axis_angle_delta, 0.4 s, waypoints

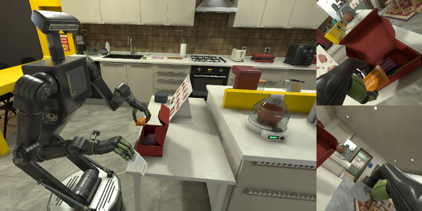R 446 -271 904, 81 -1 -58, 58 0 81, 0, tips 15 39 123, 21 51 125, 4 52 124, -12 53 122, -27 50 109. L 424 70 864, 5 0 -100, -100 0 -5, 50, tips 15 -14 124, 21 -79 125, 4 -79 125, -13 -74 121, -27 -75 110. Base. Camera 606 -810 1394, -8 90 -43, 99 10 2

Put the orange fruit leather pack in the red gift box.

right position: 0.0 0.0 0.0; rotation: 0.40 0.44 0.81 0.1; thumb: 0.0 0.3 -0.1; index: 0.0 -0.3 -0.1; middle: 0.0 -0.2 -0.1; ring: 0.0 0.0 0.0; little: 0.0 0.0 0.0
left position: 4.2 -6.3 -1.1; rotation: -0.06 0.99 -0.10 3.1; gripper: 3.5; thumb: 0.1 -1.3 -0.1; index: 0.0 0.8 -0.1; middle: 0.0 0.5 -0.1; ring: 0.0 0.0 0.0; little: 0.0 0.0 0.0
base: 0.0 0.0 0.0
